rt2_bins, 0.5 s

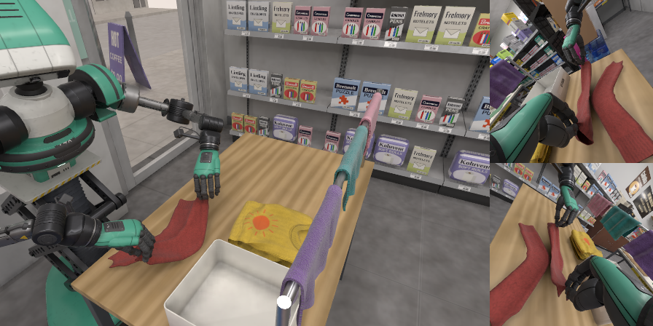R 539 -128 93, 9 14 -99, 54 83 17, 0, tips 15 44 122, 21 56 124, 4 56 124, -13 53 121, -27 55 109. L 553 127 94, 6 -14 -99, -40 90 -16, 0, tips 16 -43 122, 21 -57 125, 4 -55 124, -13 -52 122, -28 -54 110. Base. Camera 1003 -428 666, -40 74 -55, 88 47 -2

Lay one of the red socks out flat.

0 128 128 132 129 128 128 255 128 128 128 128 128 128 128 128 128 128 128 128 128 128 128 127 128 132 126 129 128 255 128 128 128 128 128 128 128 128 128 128 128 128 128 128 128 128 128 128
